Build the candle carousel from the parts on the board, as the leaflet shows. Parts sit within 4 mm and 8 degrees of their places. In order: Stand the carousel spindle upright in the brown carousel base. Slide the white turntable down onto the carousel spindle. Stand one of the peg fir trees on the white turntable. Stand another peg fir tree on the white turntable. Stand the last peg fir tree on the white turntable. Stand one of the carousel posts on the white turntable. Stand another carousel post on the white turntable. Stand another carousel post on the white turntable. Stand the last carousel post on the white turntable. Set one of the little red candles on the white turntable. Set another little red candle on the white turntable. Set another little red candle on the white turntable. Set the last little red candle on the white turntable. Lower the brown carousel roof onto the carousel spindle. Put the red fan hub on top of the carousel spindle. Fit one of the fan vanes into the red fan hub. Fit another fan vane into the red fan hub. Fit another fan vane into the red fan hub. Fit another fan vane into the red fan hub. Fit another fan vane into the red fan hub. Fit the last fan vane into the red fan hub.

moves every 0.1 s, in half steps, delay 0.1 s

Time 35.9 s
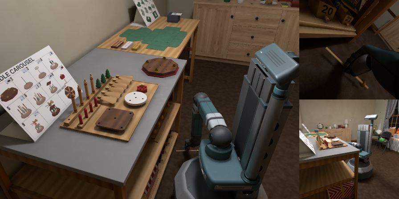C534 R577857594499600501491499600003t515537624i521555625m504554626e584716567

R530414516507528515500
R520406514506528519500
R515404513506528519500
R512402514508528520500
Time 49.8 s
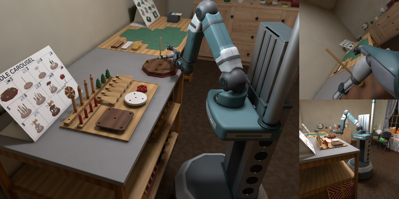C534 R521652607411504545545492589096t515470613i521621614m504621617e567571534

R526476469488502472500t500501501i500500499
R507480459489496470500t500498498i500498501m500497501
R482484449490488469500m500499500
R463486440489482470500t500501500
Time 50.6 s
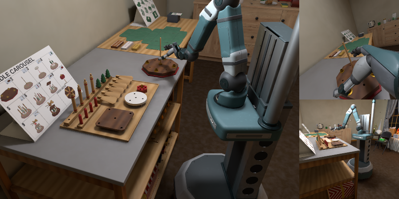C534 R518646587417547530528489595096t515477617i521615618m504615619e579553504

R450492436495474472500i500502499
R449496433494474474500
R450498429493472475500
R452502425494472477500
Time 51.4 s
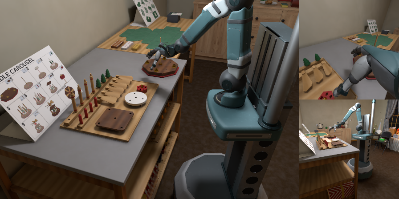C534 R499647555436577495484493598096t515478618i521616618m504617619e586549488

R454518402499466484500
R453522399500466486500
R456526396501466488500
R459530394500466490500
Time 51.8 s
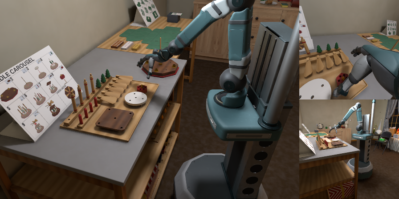C534 R490651535450585481459496591096t515478618i521616618m504617619e585549486

R463536399501470491500
R467546411500474493500
R475552434501480496500
R486552461
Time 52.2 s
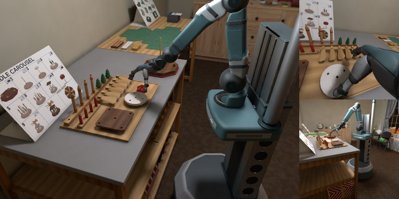C534 R484659514462588472439499580096t515478618i521616618m504617619e579550487

R494540484498496499500
R497520493
hold
hold
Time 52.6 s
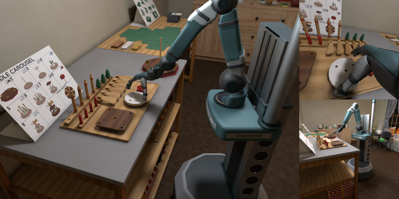C534 R482668509465589470435500576096t515478618i521616618m504617619e571552489

hold
R500516500499502502500
R500532500
R500536500
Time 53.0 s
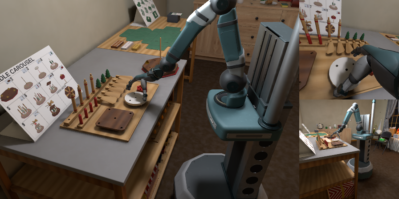C534 R482669509464588470436500577096t515478618i521616618m504617619e570552489

R500530500
R502518501
hold
hold
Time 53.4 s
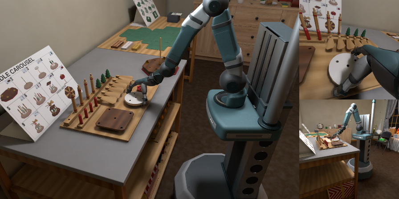C534 R482675509464588470436500577096t515478618i521616618m504617619e564554491

hold
Rt500505503i500491506m500495503
hold
Ri500493504m500495503
Rt500502500m500495503
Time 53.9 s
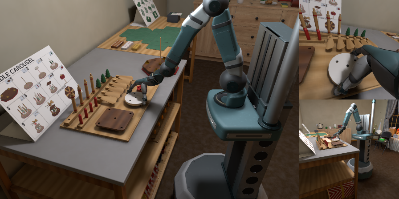C534 R482675509464588470436500577096t515480619i521612622m504613621e564554491

Rm500496503
R500502497500500500500t500509503i499492503m500500499
Rt501515505i499488504m500499499
Rt501519506i499485505m500497500
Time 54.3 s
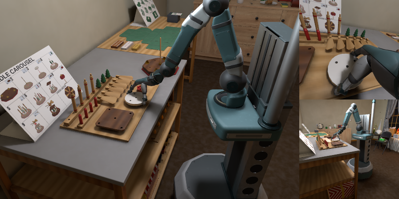C534 R482675509463588470436500577096t515480619i522610622m504609624e564554491

Rt501518505
R498502499m500497500
Rm500498500
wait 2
R499478502
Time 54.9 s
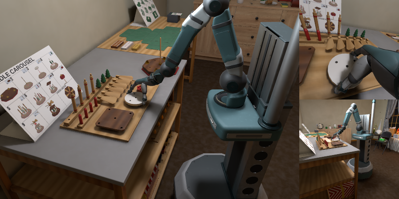C534 R482675509463588470436499577096t515482620i522610622m504609623e564554491

R503450507500502500500
R510428521500506500500t499515504m500494501
R514418539498512499500t499512503i499498501m501486503
R520420555500516500500i500502499m501485503
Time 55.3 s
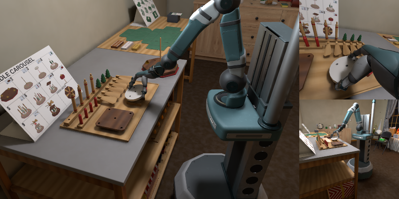C534 R483663513462588471439499579096t516489622i521596627m503614622e573551489

R525428569500518500500t499512502m501485503
R530436579500520500500t499510502i500498500m501489502
R533442586500522500500t498509502m501491502
R534448592500524500500
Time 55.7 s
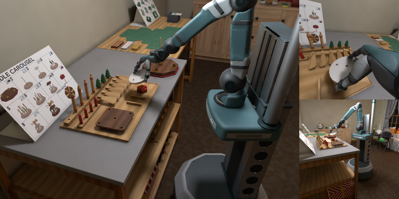C534 R488650526459588476449500586096t515488622i521594628m504613623e587549485

R535454597500524500500i500505499m501489502
R537458601503524500500t499508502
R540462603503524500500t500505501i500507498m502492502
R540464603500526500500t499502501i500506499m501493502
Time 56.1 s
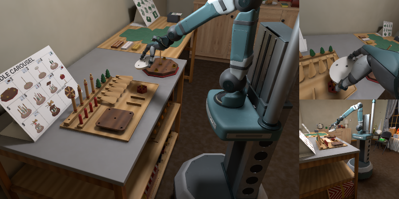C534 R495639545455588483465500594096t514488622i521593628m504613623e591548483

R539466605500524500500t500501500i500506498m501494501
R541466606503524500500t500501500i500507498m500495501
R542466607503522500500t501501500
R542466607500522500500i500503499m500497500
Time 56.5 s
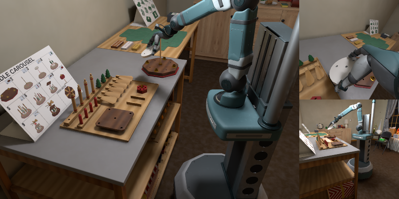C534 R503630570453588493484500599096t514486622i521600626m504612623e589549485

R541466606500520500500i500502500
R540470603503520500500m500497501
R540474603502518501500i500500501m500496501
R538484600502516501500t499503501i500498501m500494502
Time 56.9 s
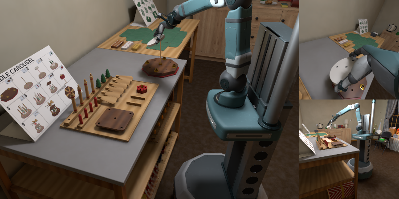C534 R511623592452588500499500600096t515485622i521603625m504612623e586549492

R535496590503514500500i500497501
R528514565502510501500t499506501i500496501m500493501
R519528540500506500500t500507502
R509520518t500505501m501494501
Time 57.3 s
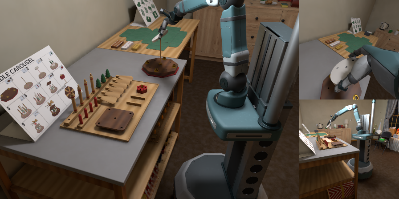C534 R517624609452588504508499600096t515486622i521599626m504612623e582552502

R504508505
R503500500502500501500t499504502i500501500m501495502
Rt499503501
Rt499503501i500501500m500495501
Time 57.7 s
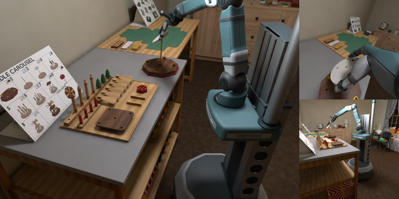C534 R518625610452588505509499600096t515485622i521599626m504612624e581552504

Rt500503501i500502500
R502500501502502501500t500502500i500502499m500497500
R503498500503504507500i500502499
R505496496505508511500i500503499
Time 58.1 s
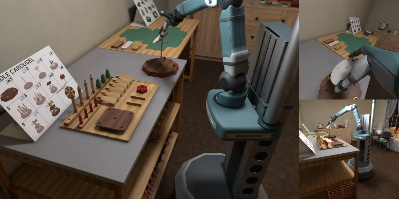C534 R518626610451587506510498600096t515485622i521598626m504611623e581552504

R506496495507510515500t500503501i500503499m500495501
R506498495509510516500t500506502i501500500m500493501
R505498496507510517500t500509503i500497501m500491502
R505498496507510517500m500493502
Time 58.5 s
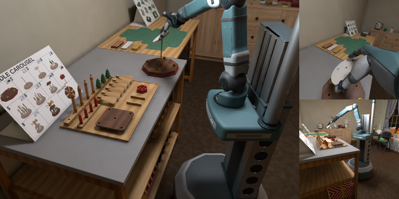C534 R519625609443581514517495598096t515485622i521596627m504611623e583551501

R506498495507510517500t500508502i500501500m500494501
R508498496507510517500t500505501i500503499m501495501
R507500497507508517500t499503501i500504499m501495501
R505502496507508517500t499501500i500505499m501495501
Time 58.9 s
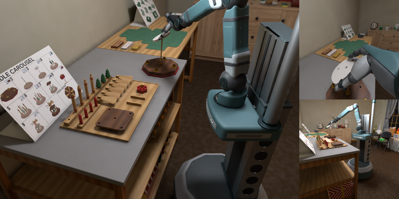C534 R520624609434571523525492596096t515487622i521595627m504612623e584551499

R506502495507508517500
R506500495506508519500t500502501i500503499m500496501
R505502496506508519500t501499501i500507498
R505504496507506517500
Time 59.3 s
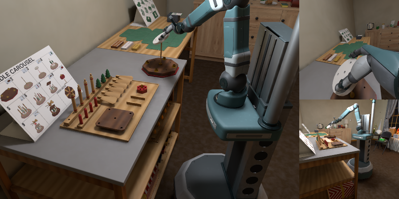C534 R521624608426560531532491594096t514487623i521601626m504608624e585550498

R504504498505504513500
R501502498
hold
hold
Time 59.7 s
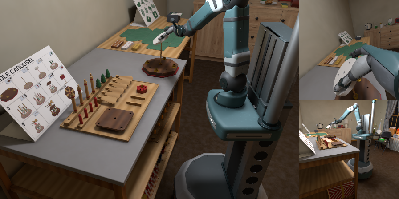C534 R521624608423553534535491593096t515486623i521606624m504608624e585550498

R500498500
R497496500
R497494500
R497494500
R497496500
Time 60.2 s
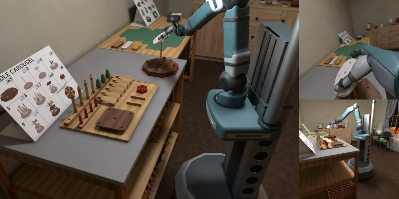C534 R521623608423554534535491593096t515487623i521606624m504608624e585550498

hold
hold
hold
R500492497t500492496i500512493m500511494
R500486497500498497500t500487493i500516491m500513492
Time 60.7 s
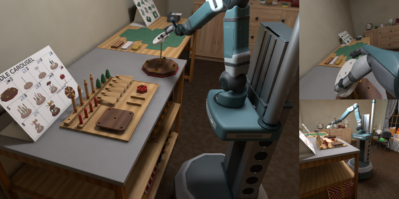C534 R520623608423554534535491593096t515486622i521607624m504608624e585550498

R498488499498496489500t499489493i500511492
R497492500498492482500t498494496
R497494500497488473500t500498498i500500499
R496494499496486468500
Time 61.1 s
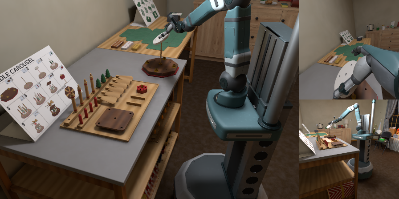C534 R520621608426560531531489594096t514475616i521619615m504620617e586550496

R496492499496484468500
R496492502496484468500
R496494502495484469500
R494496501495482469500
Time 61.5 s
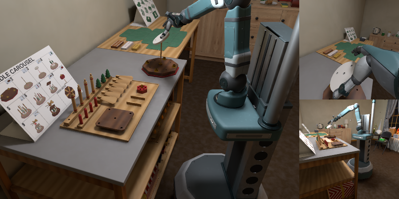C534 R520620607442579520515486598096t515474615i521620615m504620617e586550496

R494494501496480471500
R496494499495480472500
R496496499493480471500
R494498501493478471500
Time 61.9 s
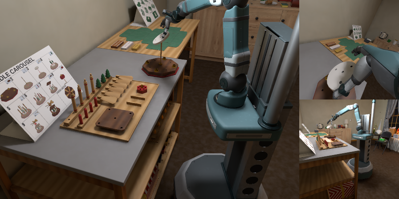C534 R520619607458590509498489599096t515474615i521620615m504620616e584550498

R493498503494478474500
R493498500494478474500
R493500500494476474500
R493502500493474475500
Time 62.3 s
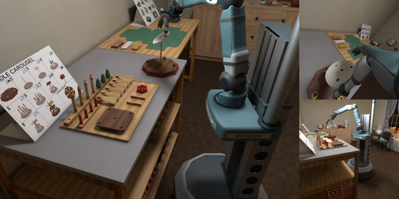C534 R519619607477597499479496598096t515474615i521620615m504621616e582552503

R490502500493474475500
R491502499493474478500
R493504500493474478500
R493504500493474478500
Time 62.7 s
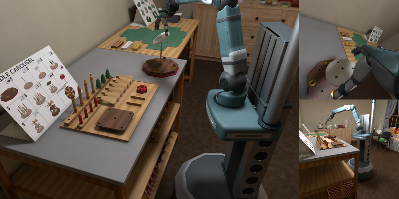C534 R518620606496600492460506592096t515474615i521620615m504621616e578554508

R491506499490472479500
R491506499490472479500
R491508499492472480500
R490508498491472482500
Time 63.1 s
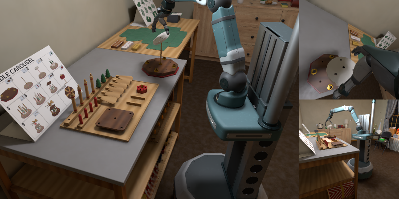C534 R517621606515598486444520581096t515474615i521620615m504621616e574557515

R490508498491470482500
R491508499491470482500
R491508499490470483500
R492508497490470483500
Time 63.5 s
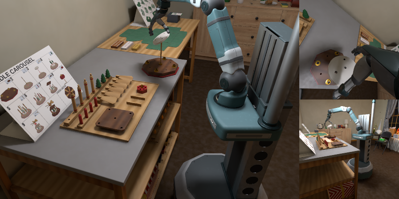C534 R516623606531594485431533564096t515474615i521620615m504621616e569562521

R492508497490472486500
R492508497490474486500
R494506498491478489500
R496506499495484494500
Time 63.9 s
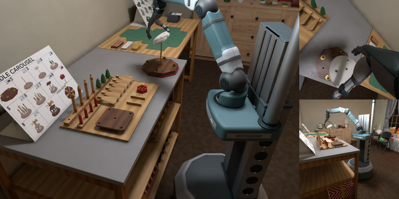C534 R515624605544589486424545546096t515474615i521620615m504621616e564567527

R498502499498492496500
hold
hold
R504506501500498500500t500502502i500497503m500496503
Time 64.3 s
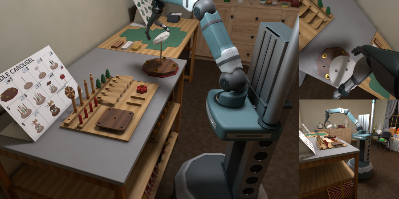C534 R514625605547587487422548541096t515474615i521620615m504621616e562569529

R507512500500494497500t500502501i500499500m500499500
R509512501500492497500t500507503i500496502m500497501
R509512501500492497500t500502501i500499501m500499500
R510512500500494497500t500503501i500496502m500498501
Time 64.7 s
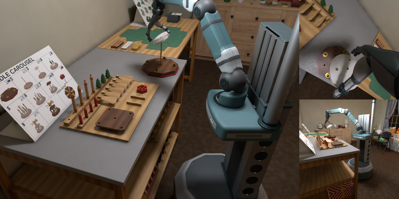C534 R516627605549587489421549537096t515478617i521617617m504618618e562569529

R508512499498494499500t500507502i500493503m500496501
Rt500499500i500501500m500502500
R502502501500498500500t500501501i500499501m500501500
Rt500495499i500503499m500501501
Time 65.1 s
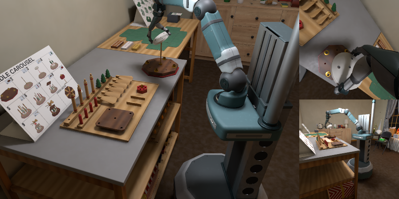C534 R517629605550586490421550534096t515481618i521614619m504617618e563569529

R500500500
hold
Rt500505502i500495503m500495503
Ri500495503m500495503
Ri500495503m500495503
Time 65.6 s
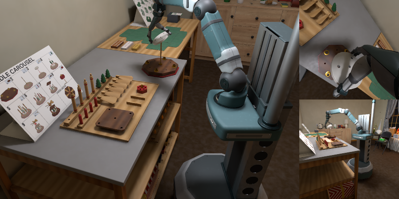C534 R517629605550586490420550534096t515478618i521615619m504616620e563569529

Rt500498499i500497502m500495503
Ri500499501m500499500
Rt500502501i500497501
Rt500507502i500495501m500498499
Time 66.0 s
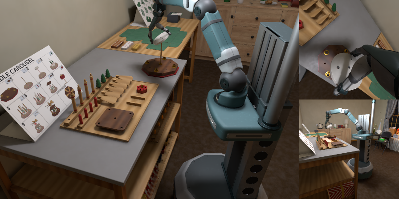C534 R517629605550586490420550534096t515480619i521611622m504610623e563569529

Ri500495501
Rt500507502i500493503m500496502
Ri500492503m500495502
hold
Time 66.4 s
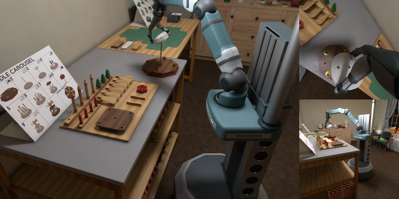C534 R517629605550586490420550534096t515483620i521610622m504611622e563569529

hold
hold
R500500500500502500500
R500500500503506502500
R500500503504512505500
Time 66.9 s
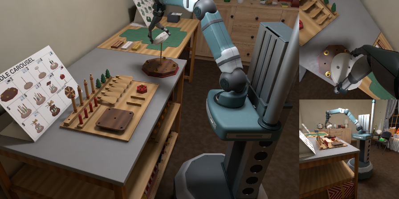C534 R517629605550586490421550535096t516483620i521610622m504610623e563569529

R500500503505514506500
R500500503507516507500
R502500501509518508500
R500500503508518510500
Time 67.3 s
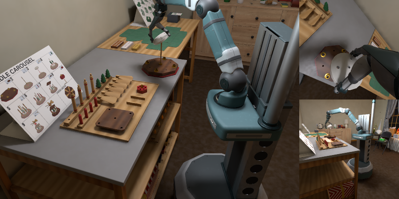C534 R517629606544589489423544546096t516483620i521610622m504610623e565567527

R500498503506516509500
R500498503506516509500t498504501i499491503
R500500503506516509500
R499498502508516510500
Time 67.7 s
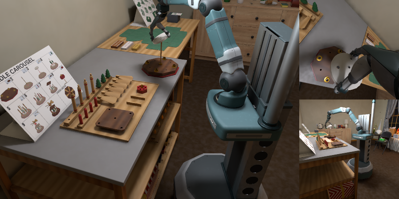C534 R517629606536592488427536558096t515483620i521610622m504610623e567564524

R499498502508516510500
R502498501506516509500
R503498502505516511500
R502500501506516512500
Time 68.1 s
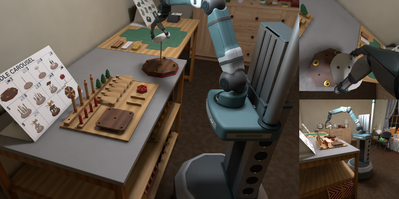C534 R517629607528595488432528568096t515483620i521609622m504610623e569561521

R502498501506516512500
R502498501505516511500
R502498501505516511500
R503500500505516511500
